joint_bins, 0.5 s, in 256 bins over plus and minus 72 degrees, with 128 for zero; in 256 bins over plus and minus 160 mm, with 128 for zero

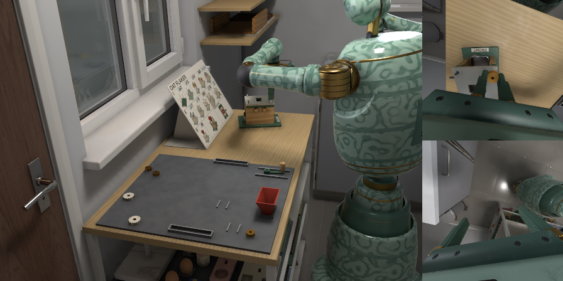R joints 116 101 -87 124 -132 134 -84, 324 -464 209, 1 0 -100, -86 50 0, 110. L joints 97 18 -83 90 126 -118 144, 511 48 143, 0 0 -100, -54 84 0, 22. Torso joints 262. Base. Camera -637 1408 772, 68 -59 -43, -67 -74 -5

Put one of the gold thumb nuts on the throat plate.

128 128 128 128 128 128 128 255 126 128 128 128 125 130 127 0 128 128 128 128
